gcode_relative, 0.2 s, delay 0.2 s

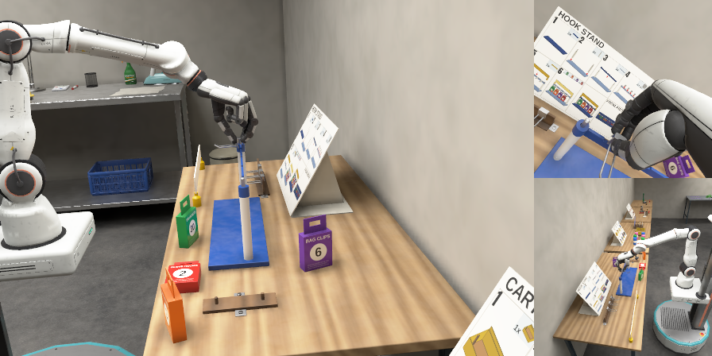R 655 126 245, 13 0 -99, 99 -3 13, 6, tips 22 53 176, 34 80 178, 10 81 178, -14 61 79, -31 59 72. Base. Camera 607 -1439 616, 8 95 -31, 99 -10 -5

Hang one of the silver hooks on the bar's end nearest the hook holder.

G91 G1 X0.8 Y1.9 Z-2.3 A-0.1 B0.4 C0.0 S0.0
